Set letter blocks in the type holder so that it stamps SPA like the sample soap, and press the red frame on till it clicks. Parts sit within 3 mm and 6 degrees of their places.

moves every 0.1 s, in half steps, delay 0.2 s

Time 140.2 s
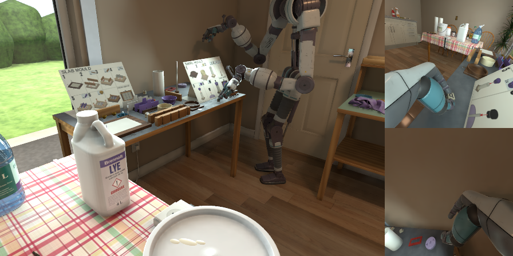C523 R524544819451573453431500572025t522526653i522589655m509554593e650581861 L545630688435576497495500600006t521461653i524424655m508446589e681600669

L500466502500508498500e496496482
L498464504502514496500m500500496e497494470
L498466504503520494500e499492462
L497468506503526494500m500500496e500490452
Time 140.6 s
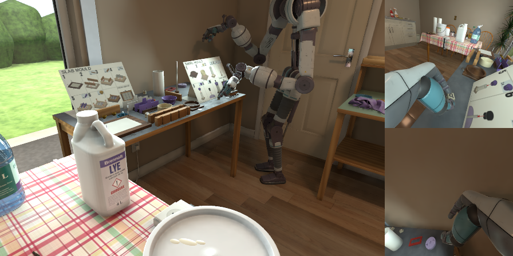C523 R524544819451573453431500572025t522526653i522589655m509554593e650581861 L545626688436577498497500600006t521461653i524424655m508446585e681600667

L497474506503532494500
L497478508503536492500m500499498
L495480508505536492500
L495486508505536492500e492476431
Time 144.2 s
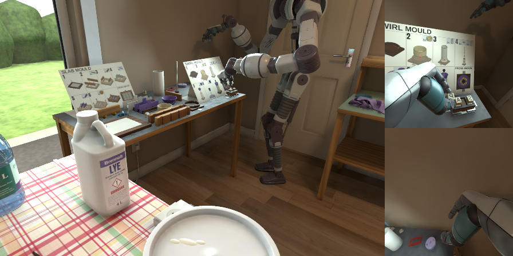C523 R524544819451573453431500572025t522526653i522589655m509554593e649581861 L561610708541577550577500436006t521461653i524424655m509445579e644549594

hold
L509502513500496500500
L519506530500494500500
L530510545500492500500e508504501
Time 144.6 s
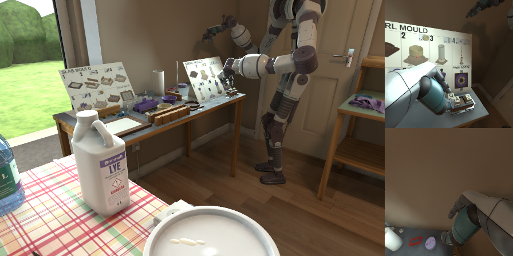C523 R524544819451573453431500572025t522526653i522589655m509554593e649581861 L561610709544576548574500433006t521461653i524424655m509445579e642550595

L535512553500490502500
L530520545500492502500
L521530530500494500500
L509532515
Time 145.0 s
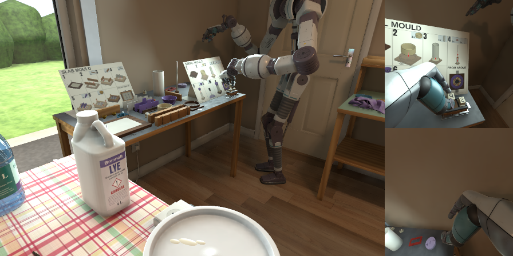C523 R524544819451573453431500572025t522526653i522589655m509554593e650581861 L565612716541576550577500436006t521461653i524424655m509445579e644552595

L503528506
L502518502
hold
hold
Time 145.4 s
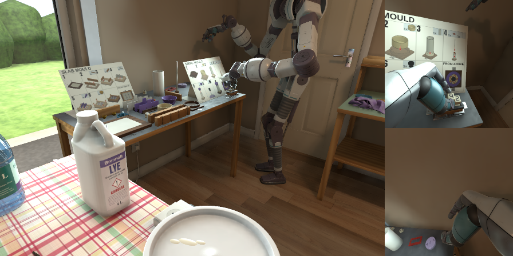C523 R524544819451573453431500572025t522526653i522589655m509554593e650581861 L569619722539576551579500439006t521461653i524424655m509445579e645555598

hold
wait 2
L498502498500498500500
L498506498
L500508498
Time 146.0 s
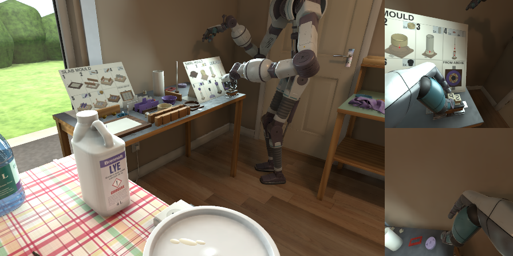C523 R524544819451573453431500572025t522526653i522589655m509554593e650581861 L569619722539576551579500439006t521461653i524424655m509445579e646556598

L500506500
L500506500
L500506500
L500506500
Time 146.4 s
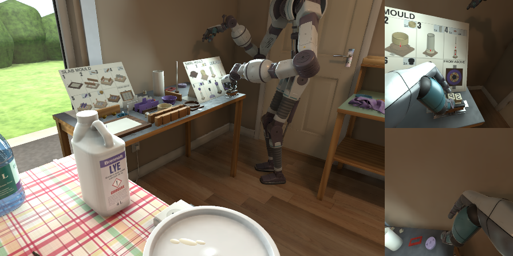C523 R524544819451573453431500572025t522526653i522589655m509554593e650581861 L569621722539576552580500440006t521461653i524424655m509445579e646556598

L500506500
L500506500
L500506500
L500508500
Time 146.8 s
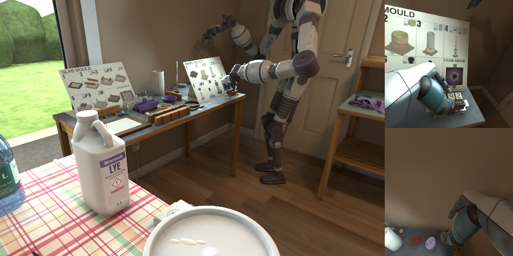C523 R524544819451573453431500572025t522526653i522589655m509554593e650581861 L569622722539576552580500440006t521461653i524424655m509445579e646557599

hold
hold
hold
hold
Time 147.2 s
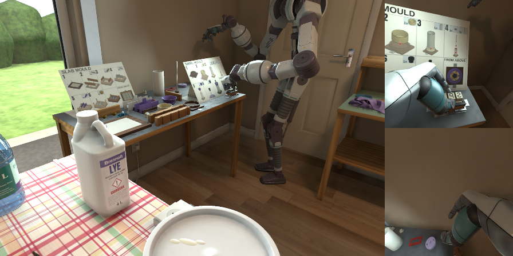C523 R524544819451573453431500572025t522526653i522589655m509554593e650581861 L569623722539576552580500440006t523461653i524424655m509445579e646557599

L500500500
hold
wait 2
L500500500
hold
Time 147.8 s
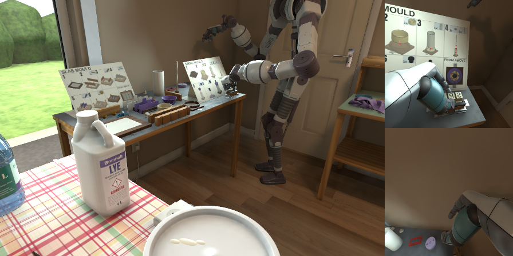C523 R524544819451573453431500572025t522526653i522589655m509554593e650581861 L569623722539576552580500440006t522461653i524424655m509445579e646557599

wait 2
R491510493500498500500t500498500i500502500 L500502500t500494499i501506499
R479524486500494498500t500495500i499505500 L500504502t500498500i500502500
R466540475500490496500t500492500i499509500 Lt500501500i500499500
R455552466500488496500t500490500i500510500 L500502500
R445562459502488498500t500492500i500508500 L500498500t500501500i500499500
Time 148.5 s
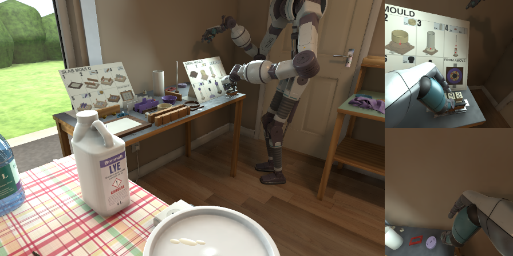C523 R522546818452573452429500571028t521525653i522591655m509554593e649581860 L569623722539576552580500440007t522461653i524424655m509445579e646557599

R442570457502488500500 Li500499500
R442572455502488500500 L500498500t500503500i499496500
R442572455500488500500 L500496500t500507500i499492500m500502504
R440572455500488500500e474508474 L500484498t500510500i499490500m500500505
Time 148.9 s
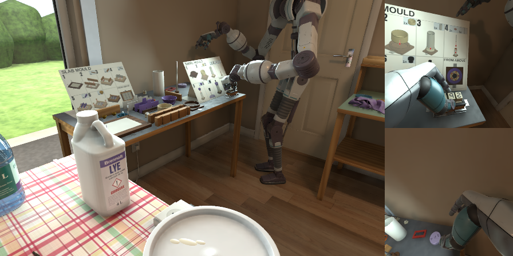C523 R511559809459575449423501564043t521515653i521602655m509554593e644583855 L569623722539576551580500440009t522463653i524423655m509445579e646557599

R438574454500490500500e472506473 L500472496500498500500i499492500m500503507
R435572458500490502500 L501462488500494502500m500500508
R435572458500492502500 L502458478500490504500m500500507
R435572458500492502500 L503464466500486504500m500498505
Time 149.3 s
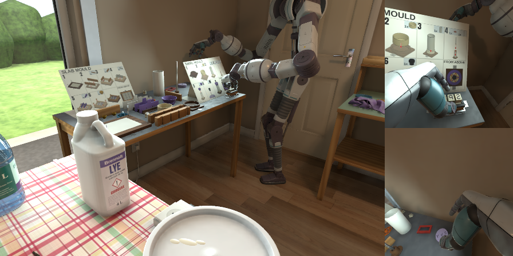C523 R498575798464576445417502556044t521514653i521602655m509554593e638584849 L569619721538576552580500440023t522472653i522412655m509446585e646555598

R435570458502492502500 L504470452497480506500
R436572456502494502500 L505476438497474508500
R438572454500494502500 L504476426499468508500m500500501
R438572454500494502500 L505470422503464508500
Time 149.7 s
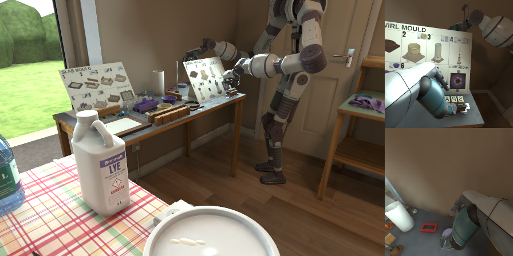C523 R484591789468576443413501550044t521514653i521602655m509554593e630585841 L569611714530579554586502450025t522474653i522411655m509446592e652547590

R440568455502496502500 L505462424505466507500e560424457
R449560459502498500500 L502460432506470503500e547428466
R457554464502498500500 L497460442506474501500e540442475
R461548468502498502500 L493460443504478498500e542454482
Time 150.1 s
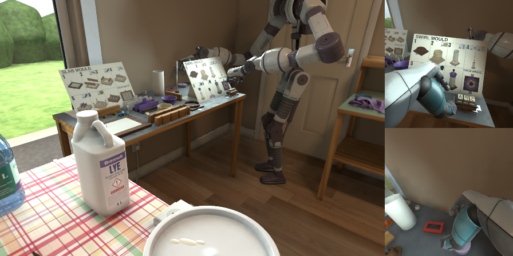C523 R470606779471576442411501545044t521514653i521602655m509554593e620584831 L569605698511579560596508473025t522474653i522411655m509446593e665531580

R466550473502498500500 L491464439502478496500e537456485
R466540475500498502500 L486464435503476494500e533452485
R470538477500498502500 L484468432503476492500
R479536482502498500500 L482476430501476490500
